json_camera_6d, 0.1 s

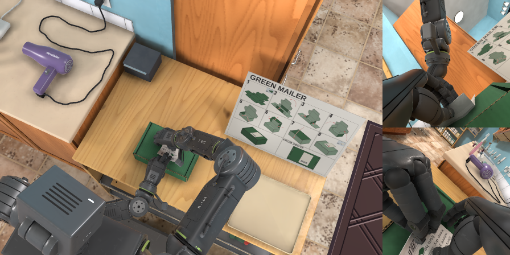R -94 70 1430, -2 35 94, -90 -42 14, 43, tips 9 12 104, 18 69 105, 5 67 106, -10 69 102, -23 71 92. L -84 111 1397, 33 -51 79, -25 76 60, 2, tips 9 -31 104, 19 -45 104, 6 -47 105, -8 -36 47, -18 -35 43. Base. Camera 2230, 2 -35 -94
{"right": {"position": [-0.094, 0.070, 1.430], "rotation": [-0.445, 0.836, -0.321, -0.895, -0.424, 0.136], "gripper": 0.043, "thumb": [0.009, 0.012, 0.104], "index": [0.018, 0.069, 0.105], "middle": [0.005, 0.067, 0.106], "ring": [-0.010, 0.069, 0.102], "little": [-0.023, 0.071, 0.092]}, "left": {"position": [-0.084, 0.111, 1.397], "rotation": [0.909, 0.395, -0.130, -0.247, 0.764, 0.596], "gripper": 0.002, "thumb": [0.009, -0.031, 0.104], "index": [0.019, -0.045, 0.104], "middle": [0.006, -0.047, 0.105], "ring": [-0.008, -0.036, 0.047], "little": [-0.018, -0.035, 0.043]}, "base": [0.000, 0.000, 0.000]}

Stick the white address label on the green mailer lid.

{"right": {"position": [-0.091, 0.068, 1.442], "rotation": [-0.442, 0.837, -0.323, -0.896, -0.425, 0.125], "gripper": 0.027, "thumb": [0.003, 0.025, 0.102], "index": [0.018, 0.068, 0.106], "middle": [0.004, 0.066, 0.107], "ring": [-0.010, 0.070, 0.102], "little": [-0.023, 0.071, 0.092]}, "left": {"position": [-0.083, 0.111, 1.396], "rotation": [0.909, 0.395, -0.131, -0.247, 0.766, 0.593], "gripper": 0.010, "thumb": [0.012, -0.027, 0.104], "index": [0.019, -0.051, 0.105], "middle": [0.006, -0.053, 0.105], "ring": [-0.008, -0.036, 0.050], "little": [-0.018, -0.033, 0.045]}, "base": [0.000, 0.000, 0.000]}
